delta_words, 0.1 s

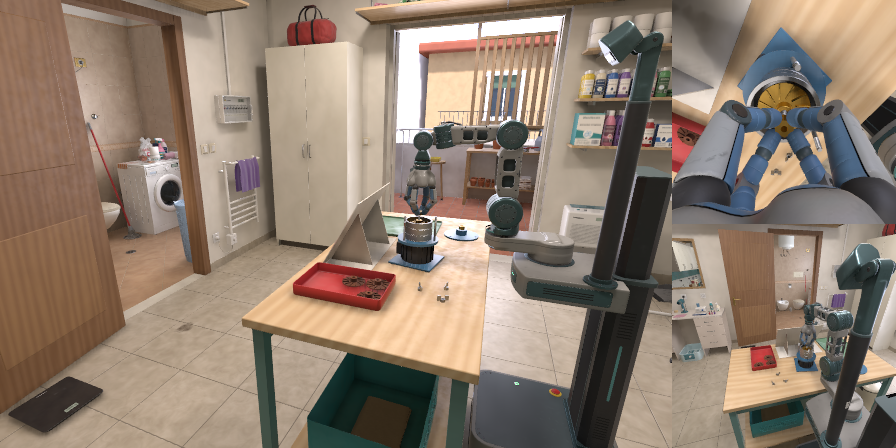R 315 374 1382, 0 100 0, 80 0 -61, 16, tips 0 -17 157, 18 0 156, 0 18 157, -18 0 157. Base. Camera 585, 0 29 96, 100 1 0

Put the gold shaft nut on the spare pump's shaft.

R down 4 away 1 close 14t500516491i476500486m500474484r525500485 B500500500
